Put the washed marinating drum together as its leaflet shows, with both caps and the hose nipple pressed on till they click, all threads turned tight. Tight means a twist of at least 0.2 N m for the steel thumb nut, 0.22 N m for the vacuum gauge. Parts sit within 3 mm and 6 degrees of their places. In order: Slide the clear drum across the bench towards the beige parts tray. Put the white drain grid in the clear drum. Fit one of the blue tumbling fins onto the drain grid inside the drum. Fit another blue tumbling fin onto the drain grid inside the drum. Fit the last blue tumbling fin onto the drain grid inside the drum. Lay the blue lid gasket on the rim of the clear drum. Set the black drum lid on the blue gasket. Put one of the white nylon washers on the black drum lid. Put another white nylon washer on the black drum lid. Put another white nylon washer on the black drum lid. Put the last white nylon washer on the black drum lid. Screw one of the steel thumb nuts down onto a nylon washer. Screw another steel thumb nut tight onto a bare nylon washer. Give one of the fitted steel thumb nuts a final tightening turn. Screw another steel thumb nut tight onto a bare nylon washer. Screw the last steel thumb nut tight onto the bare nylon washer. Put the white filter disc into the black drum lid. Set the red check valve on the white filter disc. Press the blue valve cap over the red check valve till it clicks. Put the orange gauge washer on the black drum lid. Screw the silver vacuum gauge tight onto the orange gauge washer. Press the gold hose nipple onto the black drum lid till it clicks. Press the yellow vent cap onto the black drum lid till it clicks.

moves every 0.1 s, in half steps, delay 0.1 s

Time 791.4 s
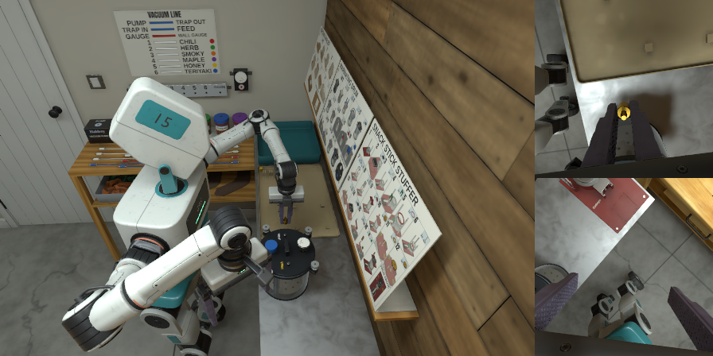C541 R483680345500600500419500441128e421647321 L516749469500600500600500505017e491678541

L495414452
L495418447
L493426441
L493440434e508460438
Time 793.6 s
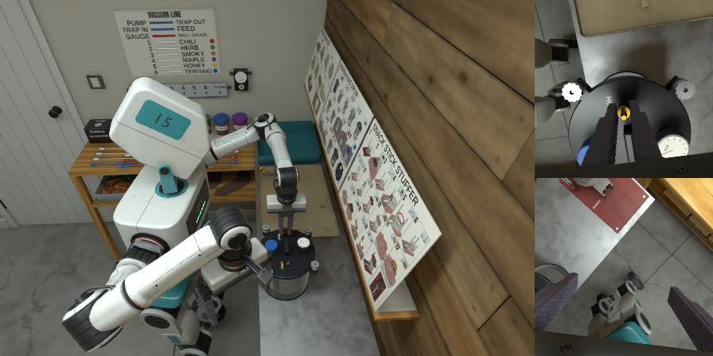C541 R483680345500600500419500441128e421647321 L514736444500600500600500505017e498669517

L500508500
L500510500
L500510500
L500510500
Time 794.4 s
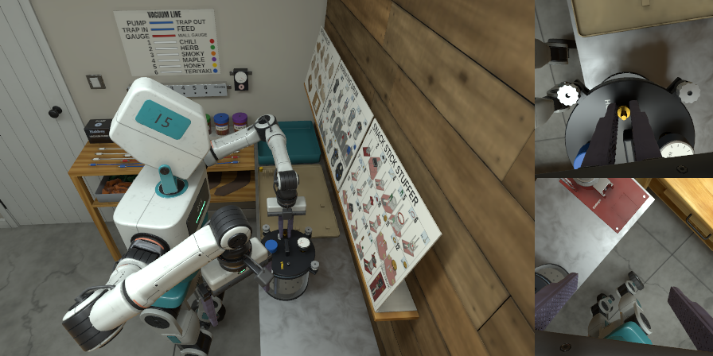C541 R483680345500600500419500441128e421647321 L514740444500600500600500505017e499671517

L500500500
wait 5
L500504500
L500508500
L500512500
L500516500
L500520500
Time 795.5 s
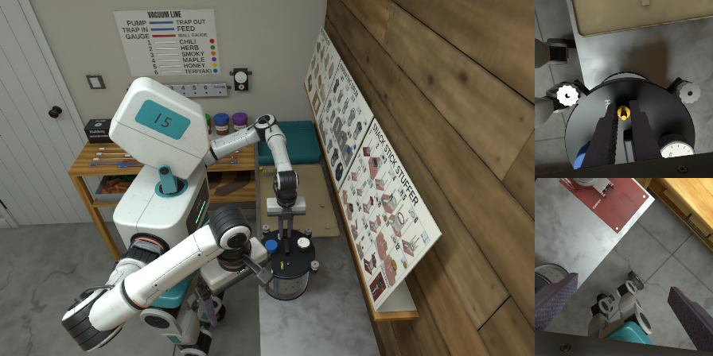C541 R483680345500600500419500441128e421647321 L514740444501600500600499505017e499671517

L500524500
hold
hold
hold
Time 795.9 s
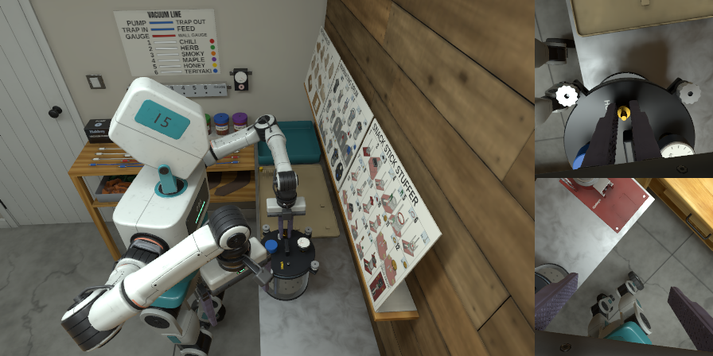C541 R483680345500600500419500441128e421647321 L515740444501600500600499505017e499671517

hold
L500512500
L500502500
L500496500
L500494500
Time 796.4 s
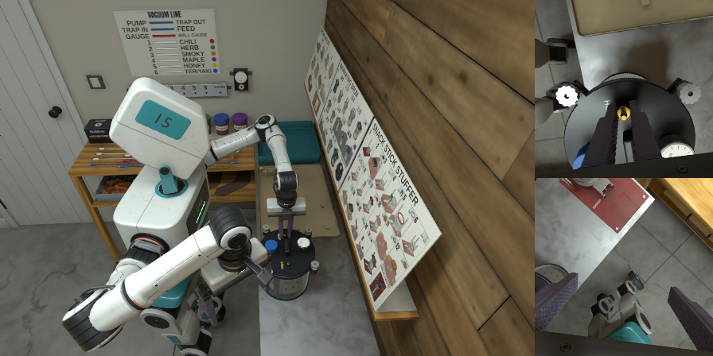C541 R483680345500600500419500441128e421648321 L515740444500600500600500505017e499671517

L500492500
hold
hold
L500500500
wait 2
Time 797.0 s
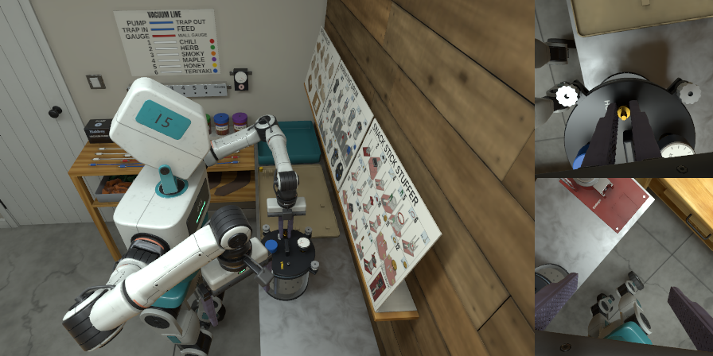C541 R483680345500600500419500441128e421647321 L515740444500600500600500505017e499671517

hold
L500500500500500500510
hold
hold
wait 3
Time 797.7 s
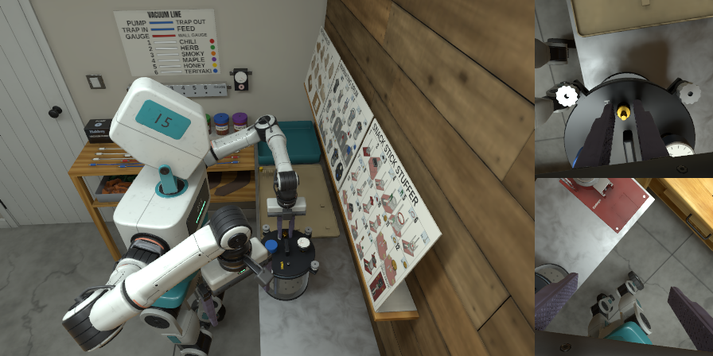C541 R483680345500600500419500441128e421647321 L515740444500600500600500505027e499671517

L498500501
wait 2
L500466500
L500434503
L497424517
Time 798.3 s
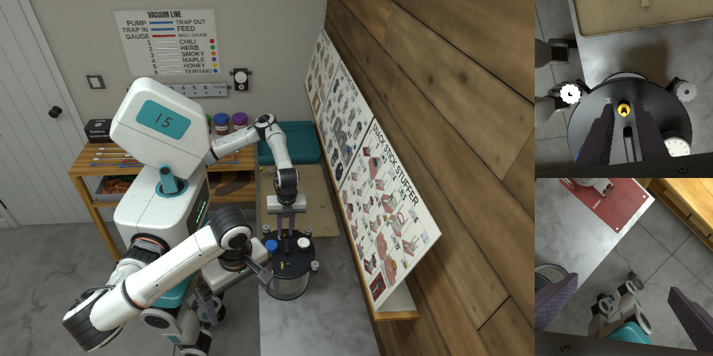C541 R484680345500600500419500441128e421647321 L515735444500600500600500505027e499670518

L493432539
L488458570
L485484596
L483498608e457512596
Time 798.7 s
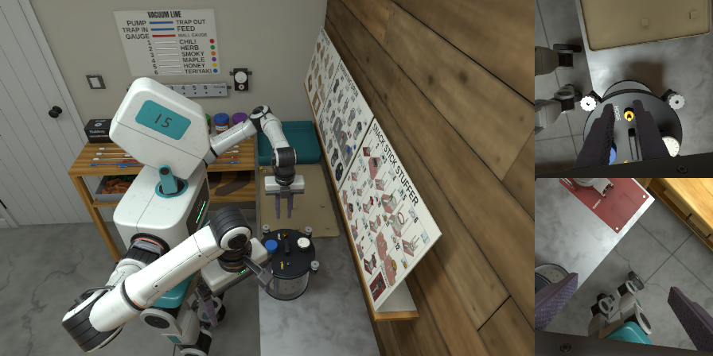C541 R483680345500600500419500441128e421647321 L512723455500600500600500505027e494665525

L481502609
L480510607
L482516606
L483522605
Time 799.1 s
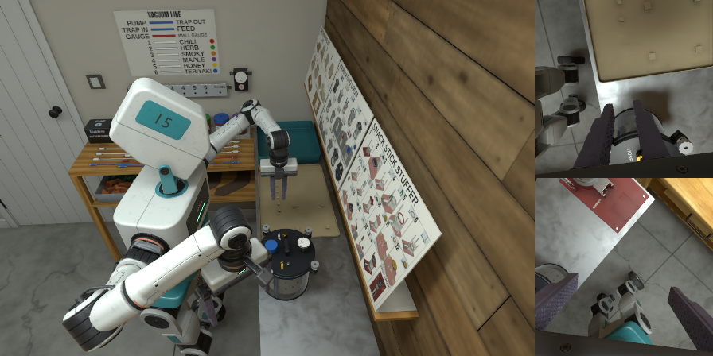C541 R483680345500600500419500441128e421648321 L508725479501600499600499505027e484670547

L483526605
L482532603e428544568
L483538600e423546561
L484542599e422550552
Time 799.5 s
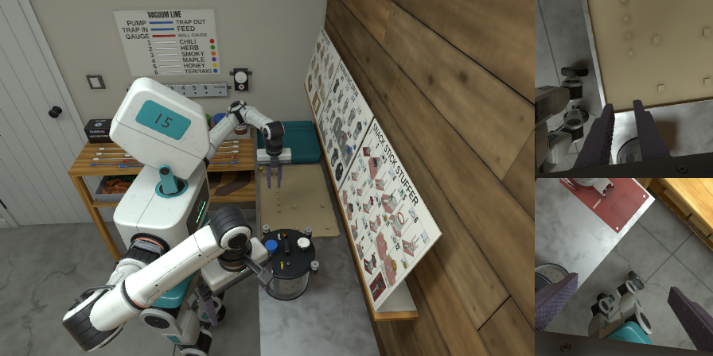C541 R483680345500600500419500441128e421647321 L505731502501600499600500505027e469680564

L484546599e421550544
L483546598
L485548596
L485548596
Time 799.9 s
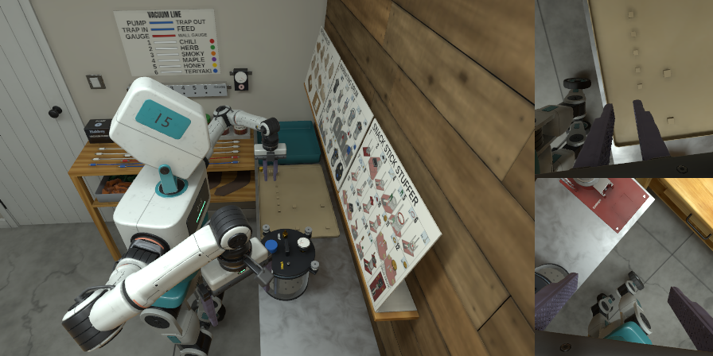C541 R483680345500600500419500441128e421647321 L501741524500600499600500505027e450691574

L484548595
L484546595e430538505
L485546596
L485548596
